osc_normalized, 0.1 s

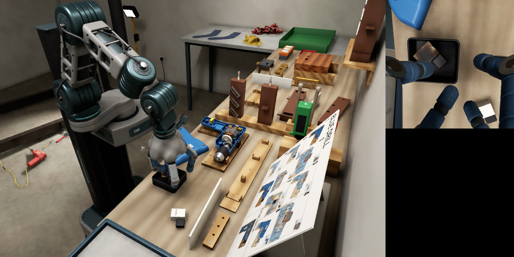R 458 -128 83, -6 10 -99, 81 -58 -11, 67, tips 0 -43 158, 57 0 159, 0 43 158, 3 0 148. Base. Camera 884 -537 624, -53 65 -55, 79 62 -3

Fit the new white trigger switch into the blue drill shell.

[0.043, -0.033, 0.007, 0.021, -0.031, -0.040, 0.16, 0.000, 0.000, 0.000, 0.000, 0.000, 0.000, 0.000, 0.000, 0.000, 0.019, 0.000, -0.027, 0.000, 0.000, 0.000]
